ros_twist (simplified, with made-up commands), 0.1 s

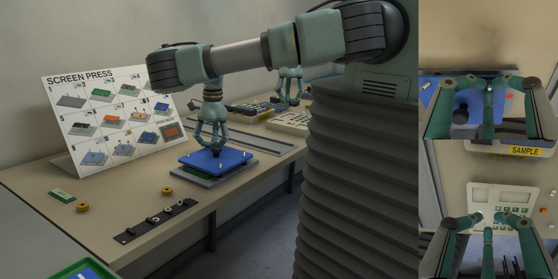R 542 -212 920, 0 0 -100, -24 -97 0, 25, tips 0 -20 147, 18 10 147, -18 10 146. L 474 207 841, -1 0 -100, 67 -74 0, 8, tips 0 15 133, 10 -6 132, -8 -5 131. Base. Camera -328 826 1229, 75 -57 -34, -60 -80 0

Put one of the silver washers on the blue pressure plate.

right_twist: {linear: {x: 0.000, y: 0.000, z: 0.000}, angular: {x: 0.00, y: 0.00, z: 0.00}}
right_gripper: {position: 0.025}
right_thumb: {thumb_x: 0.000, thumb_y: 0.000, thumb_z: 0.000}
right_index: {index_x: 0.000, index_y: 0.000, index_z: 0.000}
right_middle: {middle_x: 0.000, middle_y: 0.000, middle_z: 0.000}
left_twist: {linear: {x: 0.000, y: 0.000, z: 0.000}, angular: {x: 0.00, y: 0.00, z: 0.00}}
left_gripper: {position: 0.008}
left_thumb: {thumb_x: 0.000, thumb_y: 0.012, thumb_z: 0.006}
left_index: {index_x: 0.010, index_y: -0.010, index_z: 0.005}
left_middle: {middle_x: 0.000, middle_y: 0.000, middle_z: 0.000}
cmd_vel: {linear: {x: 0.000, y: 0.000}, angular: {z: 0.00}}
